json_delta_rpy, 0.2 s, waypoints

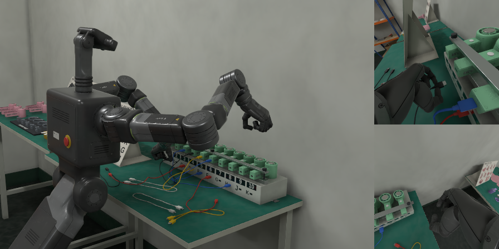R 473 -426 323, 14 26 -96, 65 -76 -10, 11, tips 18 28 107, 18 65 108, 7 44 74, -10 40 66, -21 40 60. L 499 158 48, 39 6 -92, 10 -99 -2, 4, tips 18 -33 106, 19 -59 108, 7 -45 64, -10 -43 57, -22 -42 52. Base. Camera -779 -1593 776, 60 76 -25, 78 -62 1

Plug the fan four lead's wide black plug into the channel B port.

{"right": {"position": {"x": -0.3, "y": -0.6, "z": -0.2}, "thumb": {"thumb_x": 0.1, "thumb_y": 0.0, "thumb_z": 0.0}, "index": {"index_x": -0.1, "index_y": 0.1, "index_z": 0.4}, "middle": {"middle_x": 0.0, "middle_y": 0.0, "middle_z": 0.1}, "ring": {"ring_x": -0.1, "ring_y": 0.0, "ring_z": -0.2}, "little": {"little_x": 0.4, "little_y": 0.0, "little_z": -0.3}}, "left": {"position": {"x": 13.2, "y": -1.9, "z": -18.0}, "rotation": {"roll": -0.2, "pitch": -0.4, "yaw": -3.5}, "grip": 0.00, "thumb": {"thumb_x": 0.0, "thumb_y": -5.0, "thumb_z": -3.0}, "index": {"index_x": 1.1, "index_y": 7.9, "index_z": -4.0}, "middle": {"middle_x": 0.0, "middle_y": 0.0, "middle_z": -1.3}, "ring": {"ring_x": -1.0, "ring_y": 0.0, "ring_z": -1.0}, "little": {"little_x": 0.6, "little_y": 0.0, "little_z": 0.0}}, "base": {"forward": 0.1, "left": 0.0, "turn_left": 0.0}}
